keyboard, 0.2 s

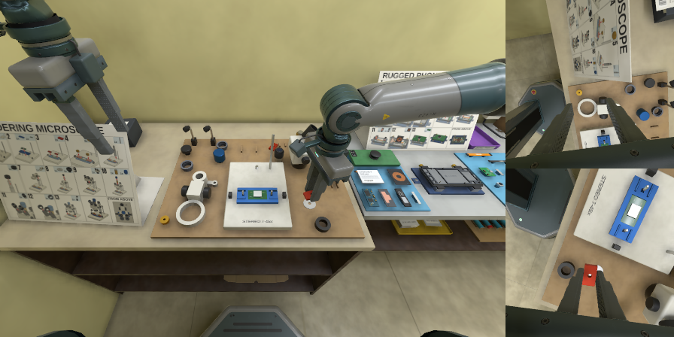R 167 455 320, 1 100 -1, -25 1 97, 23. L -297 268 332, 0 100 0, 0 0 100, 63. Base. Head 0 48. Camera 567, 0 74 67, 100 0 0

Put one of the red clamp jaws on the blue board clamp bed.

R> a40 f1 w15 e5 x8
